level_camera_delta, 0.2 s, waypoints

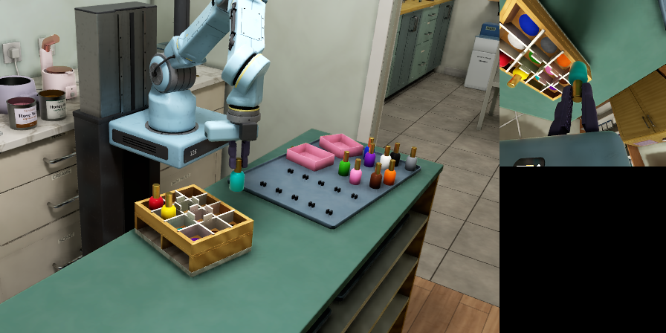R 17 463 1053, 2 100 -7, 95 0 32, 14. Base. Camera 1524, 3 41 91, 100 -7 0

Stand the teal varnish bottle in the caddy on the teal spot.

R400504417500511500486 B500500500
